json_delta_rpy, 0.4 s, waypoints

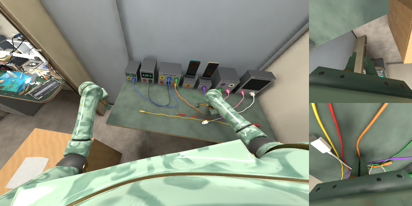R 366 -471 15, -3 -41 -91, 100 -8 0, 3. L 530 255 125, 44 24 -87, -51 86 -1, 26. Base. Head -11 57. Camera 105 -12 654, 54 -10 -83, -19 -98 0

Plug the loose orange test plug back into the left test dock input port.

{"right": {"position": {"x": 3.6, "y": 18.8, "z": 5.1}, "rotation": {"roll": 0.5, "pitch": 0.0, "yaw": 2.1}, "grip": 0.00}, "left": {"position": {"x": 1.2, "y": -1.1, "z": 0.0}, "rotation": {"roll": 0.1, "pitch": 0.1, "yaw": 0.0}}, "base": {"forward": -0.1, "left": 0.0, "turn_left": 0.0}}
